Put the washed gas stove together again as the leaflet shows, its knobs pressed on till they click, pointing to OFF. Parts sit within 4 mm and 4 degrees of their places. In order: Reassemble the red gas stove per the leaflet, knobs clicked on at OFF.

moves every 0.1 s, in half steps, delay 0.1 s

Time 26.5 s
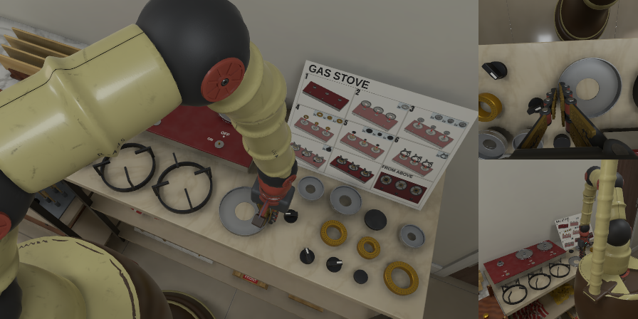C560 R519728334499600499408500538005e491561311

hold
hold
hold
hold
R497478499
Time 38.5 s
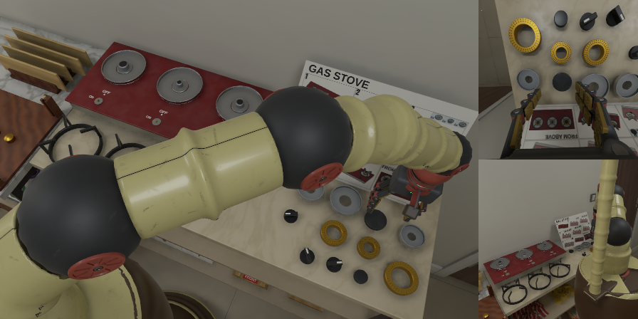C560 R600713330499600500407499538077e519585297

R571516446
R552510461
R528504476
hold
R497494499501500497500
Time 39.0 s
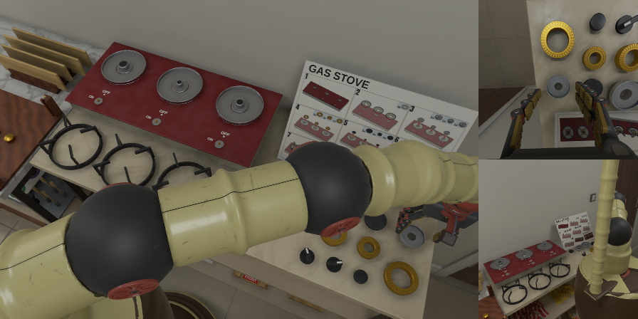C560 R613717321499600500407499538077e525597292

R496494502
hold
hold
hold
hold
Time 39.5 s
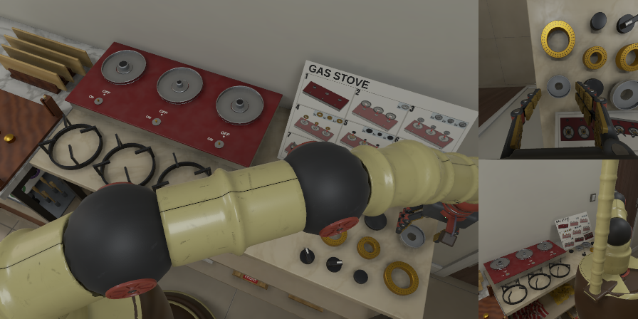C560 R613717322500600500407500538077e525596292

R494494501
R492494502
hold
hold
hold
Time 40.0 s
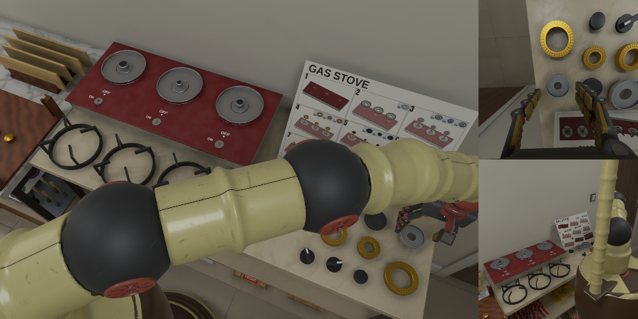C560 R612717322500600500407500538077e524596292

R496510497
R495524498
R494534497
R497528499500500500473
R495520498
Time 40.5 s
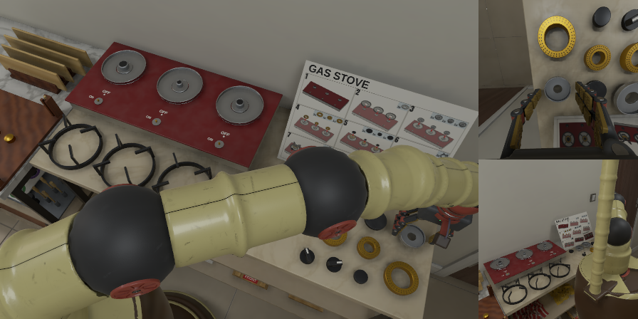C560 R612724322500600500407499538077e525602292

R497510499
hold
hold
hold
hold
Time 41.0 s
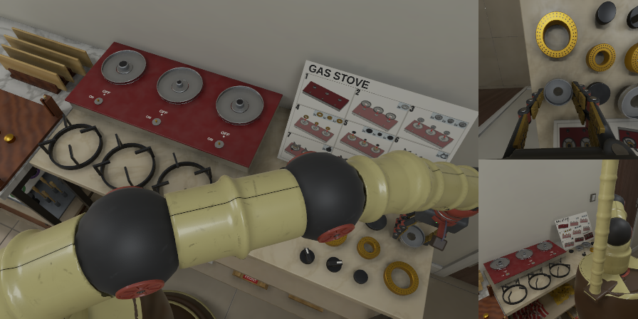C560 R612726322500600500407500538061e525603292

hold
hold
hold
R492476502
R483458507
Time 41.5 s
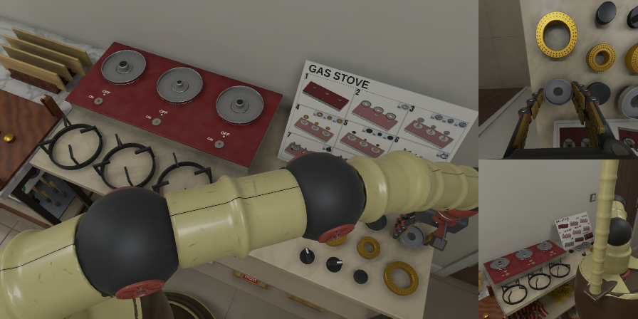C560 R612725322500600500407500538060e525602293

R460446526
R432452543500500500500
R418456558
R410462565
R408466566
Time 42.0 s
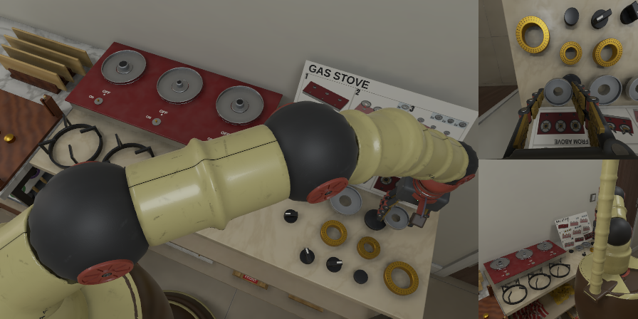C560 R595713334501600501407501538060e516581300

R409466563
R409466563
R409466563
R410464565
R410464565
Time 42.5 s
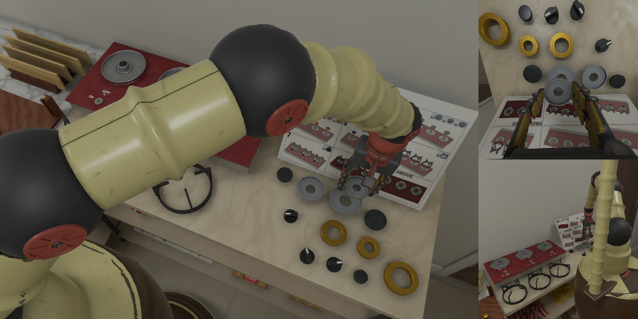C560 R571705351501600501407501538060e503566309

R408464566
R407466564
R410466565
R410466565
R409466563
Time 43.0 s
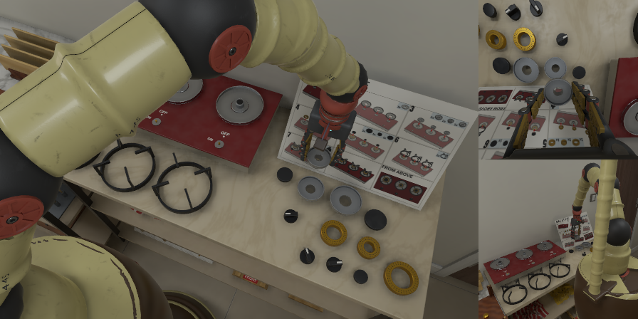C560 R547697369501600500407501538060e489555318

R409466563
R408470566
R408474566
R406486567
R407492568
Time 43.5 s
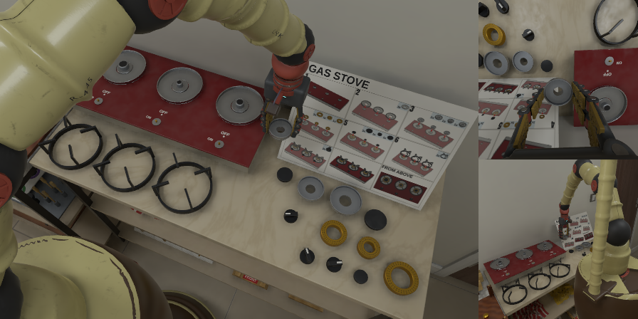C560 R522691386501600500407501538060e475549326

R406500567
R406504567500500500500
R405506565
R406506567
R408504566
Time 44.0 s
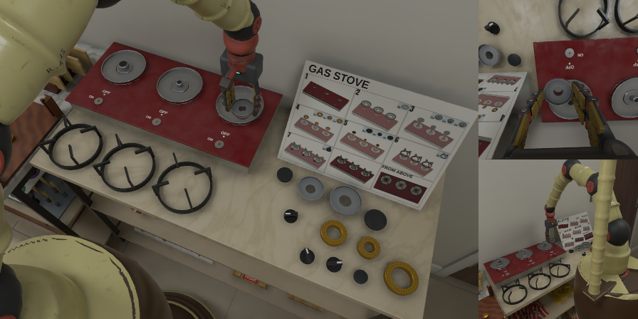C560 R497693404501600500408502538060e461551336

R408504566
R408506566
R408506566
R409508563
R410504565
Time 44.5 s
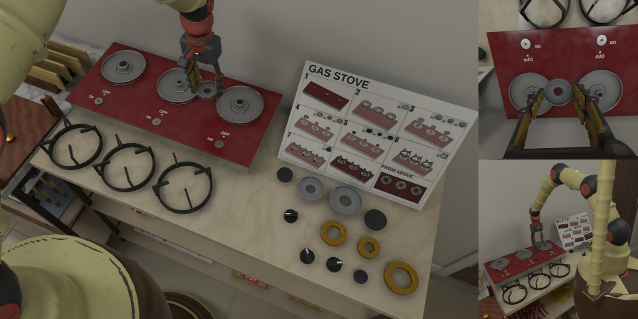C560 R472696422502600500408502538060e448556346

R413504563
R418504558
R435504544
R455500531
R478502514
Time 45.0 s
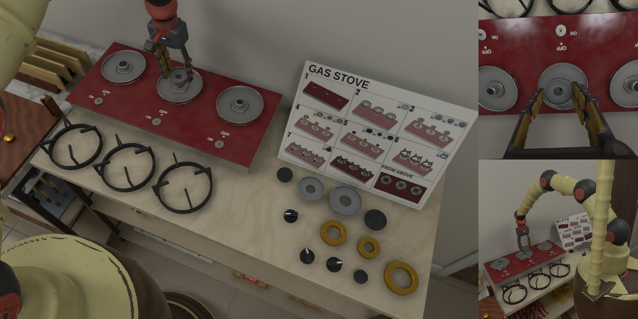C560 R452698436502600500407502538060e438563354

R496502500
hold
R503498496
hold
hold
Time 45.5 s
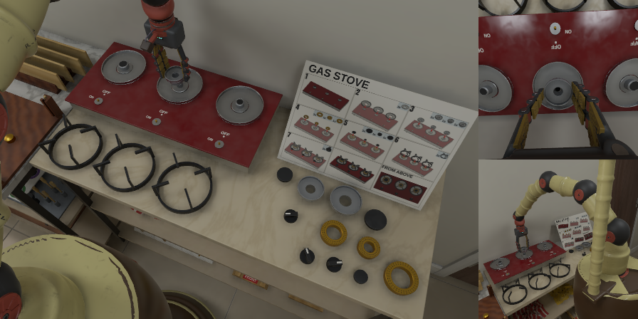C560 R452699437501600500407501538060e438564354

hold
hold
hold
hold
hold
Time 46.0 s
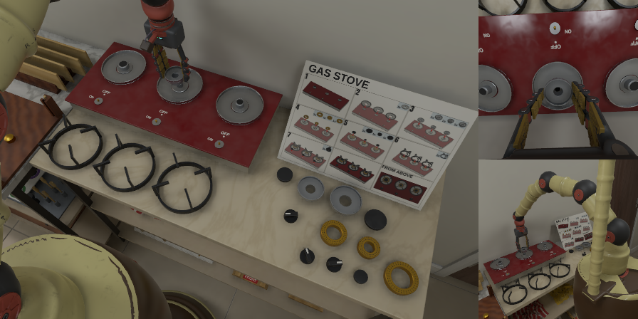C560 R452699437501600500407501538060e437564354

R504496495
hold
hold
hold
hold
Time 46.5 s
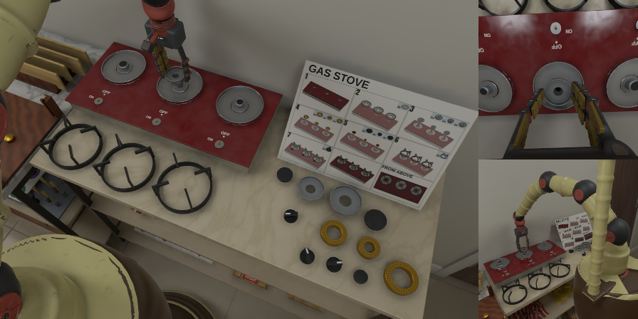C560 R452699436501600500407501538060e438564354

hold
hold
R503502501
R506510506
R506520506
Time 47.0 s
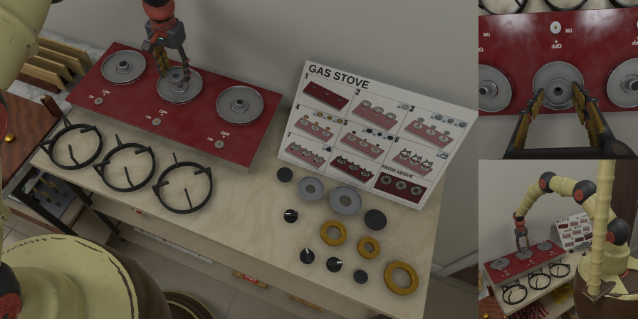C560 R452700437501600500407501538060e438566355

R505522504
R502520499
R501514497
R500510496
R500506496
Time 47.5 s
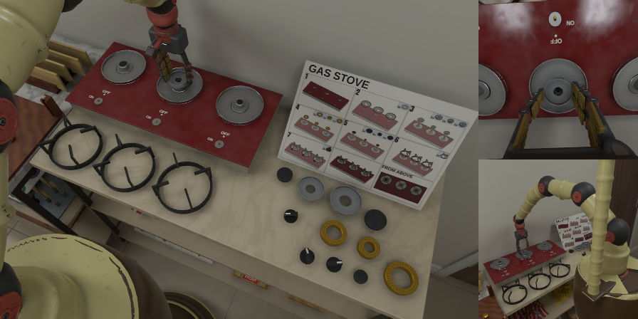C560 R453706438501600500407501538060e438570357

hold
Re504512516
hold
hold
hold
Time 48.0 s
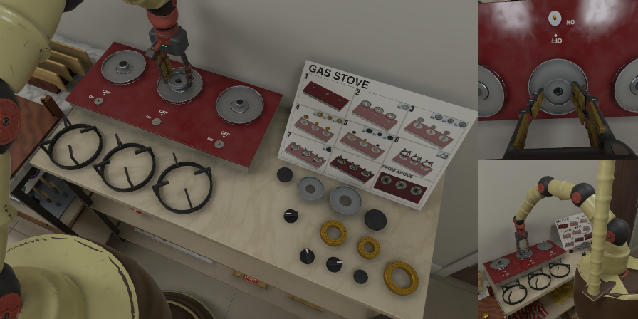C560 R453707438501600500407501538060e439570357

R503498496500500500515
R503498496500500500514
hold
hold
hold
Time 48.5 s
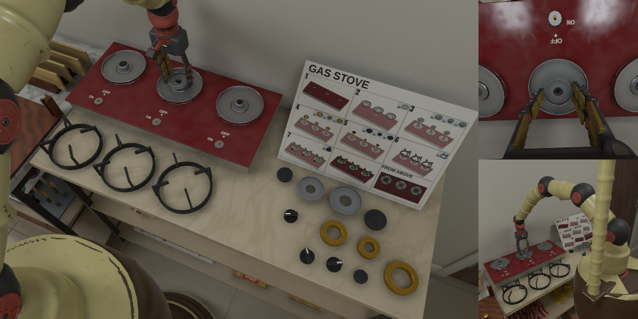C560 R453707438501600500407501538062e439570357

R501496497
hold
hold
R500484496
R503464496
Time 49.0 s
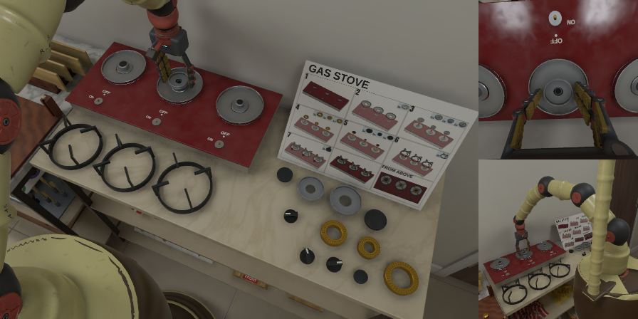C560 R453706438501600500407501538074e439570357

R518452483500496500516
R546458455500492500500
R571474434501488502500
R581486427499486503500
R583492426498486501500
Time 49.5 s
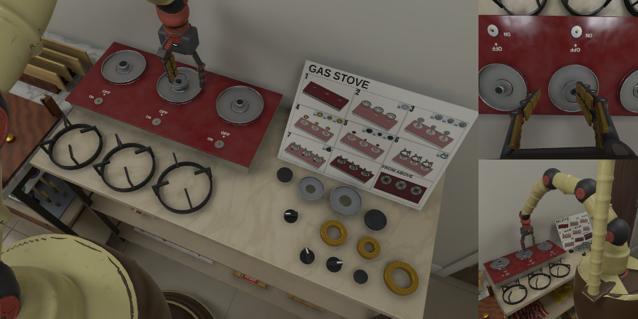C560 R466698427500600501405500530088e446559349

R581496427499486498500
R581494427499486498500
R583494426500486500500
R583494426500486500500
R583494423499486498500
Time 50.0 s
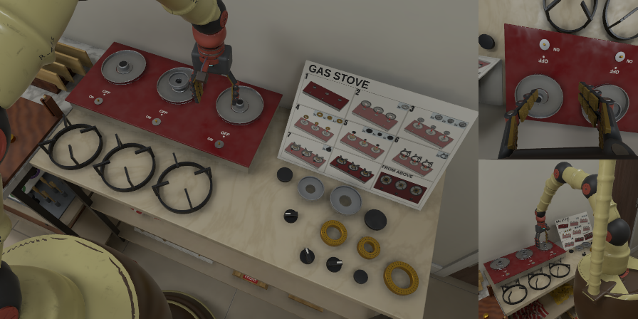C560 R488698408500600501401500517090e458553340

R582494424497486499500
R583494426497486499500
R584494428499486498500
R583496426499486498500
R580498425500486500500
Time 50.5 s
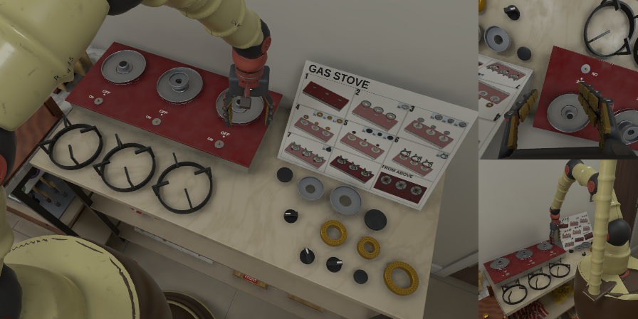C560 R511697389500600500400500504090e470550329

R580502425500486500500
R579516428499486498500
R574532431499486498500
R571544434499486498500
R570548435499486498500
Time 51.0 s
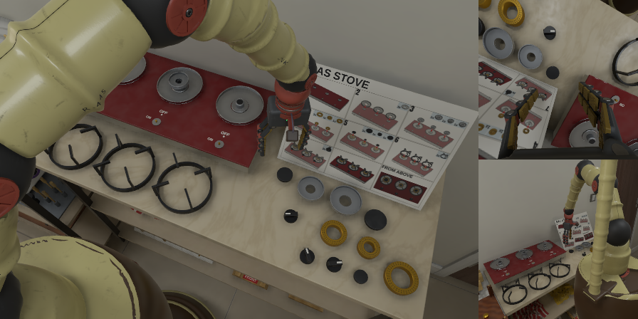C560 R532704370499600501401499490090e484555321

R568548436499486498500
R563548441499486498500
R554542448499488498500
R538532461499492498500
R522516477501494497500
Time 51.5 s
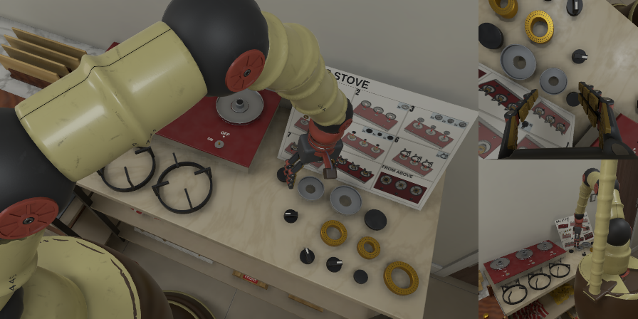C560 R548716356499600500402499479090e497565316

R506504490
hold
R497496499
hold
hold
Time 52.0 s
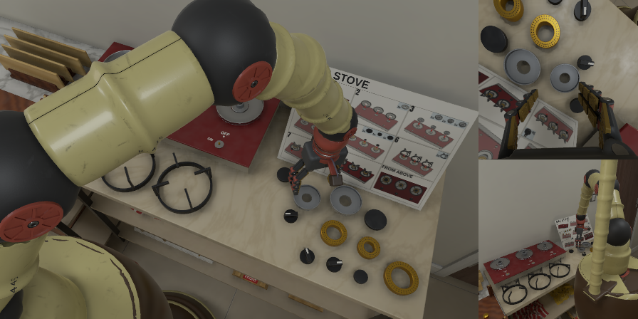C560 R549717355499600500403500477090e497566315

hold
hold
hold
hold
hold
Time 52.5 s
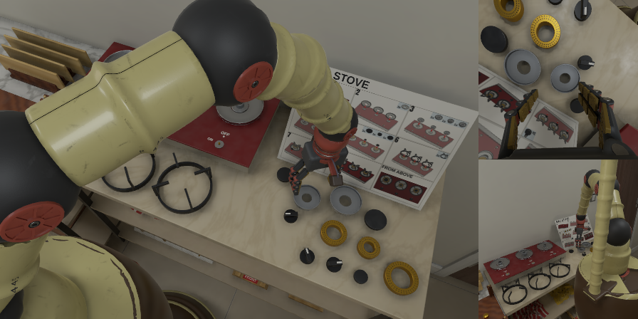C560 R550717355500600500403500477090e497566315

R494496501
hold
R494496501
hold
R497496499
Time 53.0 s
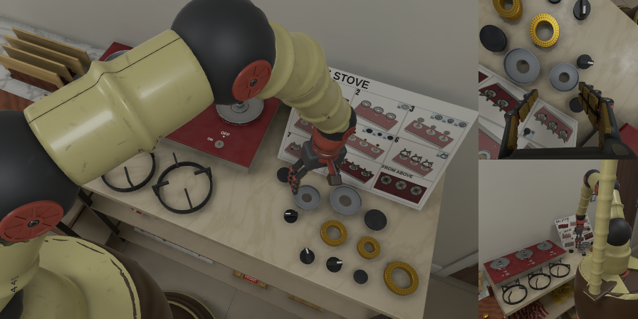C560 R549717355500600500403500477090e497566315

R499496498500500500496
R494494489
R488494477
R483494468499502498500
R483496468
